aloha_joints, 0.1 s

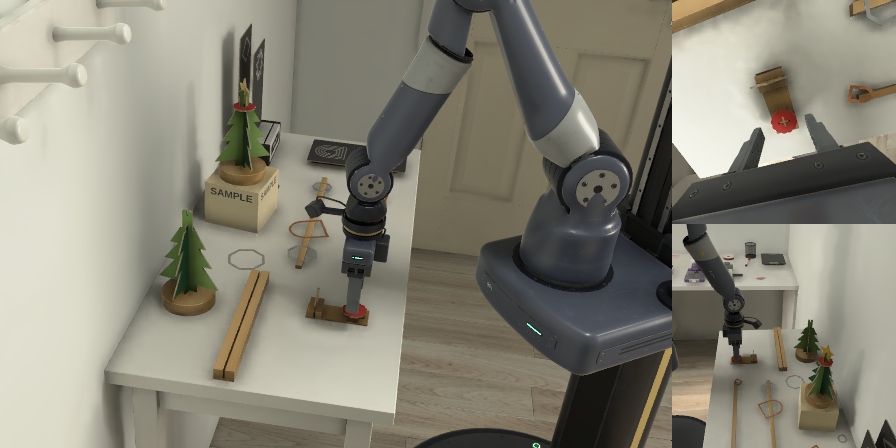R joints 24 42 114 0 24 10, 366 -138 50, 1 0 -100, -56 -83 0, 60. Torso joints 543. Base. Camera 960 840 867, -42 -75 -52, -89 45 8
[0.424, 0.726, 1.981, -0.001, 0.427, 0.167, 0.55, 0.543, 0.000, 0.000, 0.000]

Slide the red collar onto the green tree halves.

[0.424, 0.746, 1.986, 0.002, 0.407, 0.160, 0.56, 0.543, 0.000, 0.000, 0.000]
